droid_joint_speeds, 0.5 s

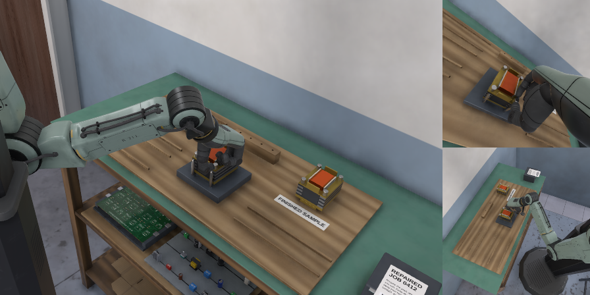R joints 92 5 107 21 -81 -33, 151 -492 88, 0 0 -100, 56 -83 0, 6, tips 22 38 129, 24 75 130, 8 52 89, -13 49 80. Torso joints 752. Base. Camera -632 -324 744, 79 -18 -59, -16 -98 9

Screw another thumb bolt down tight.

[0.00, 0.00, 0.00, 0.00, 0.00, 0.00, 1.00, -0.001, 0.011, 0.000, 0.002, -0.013, 0.000, 0.000, 0.000, 0.000, 0.000, 0.000, 0.000, 0.000, 0.000, 0.000, 0.000]
